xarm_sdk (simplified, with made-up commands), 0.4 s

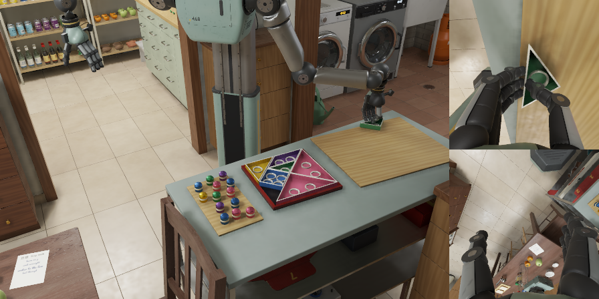R 490 -376 1253, 0 0 -100, 0 100 0, 126, tips 0 -75 145, 23 74 147, 0 74 147, -23 74 147. L -130 660 855, -2 -2 -100, 74 67 -2, 0, tips 0 9 144, 23 -5 146, 0 -5 146, -23 -6 145. Base. Camera 1673 758 1817, -76 -36 -54, -39 92 -6
right.set_servo_cartesian([489.8, -376.5, 1253.3, 180.0, -0.1, 180.0])
right.set_gripper_position(850)
right.move_thumb(0.0, -75.3, 145.1)
right.move_index(23.0, 73.6, 146.7)
right.move_middle(0.0, 73.6, 146.7)
right.move_ring(-23.0, 73.6, 146.7)
left.set_servo_cartesian([-129.9, 659.6, 855.5, -178.6, -0.1, 132.4])
left.set_gripper_position(0)
left.move_thumb(0.0, 9.5, 143.7)
left.move_index(23.0, -5.0, 145.9)
left.move_middle(0.0, -5.2, 146.2)
left.move_ring(-23.0, -5.7, 145.4)
base.move(0.0, 0.0, 0.0)

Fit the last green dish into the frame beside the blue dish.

right.set_servo_cartesian([490.1, -376.8, 1253.1, 180.0, -0.1, 180.0])
left.set_servo_cartesian([-129.8, 659.8, 864.1, -178.6, -0.1, 132.4])
left.move_thumb(0.0, -17.2, 127.4)
left.move_index(23.0, 8.6, 139.3)
left.move_middle(0.0, 10.5, 138.5)
left.move_ring(-23.0, 6.9, 138.9)
base.move(0.0, -0.1, 0.0)
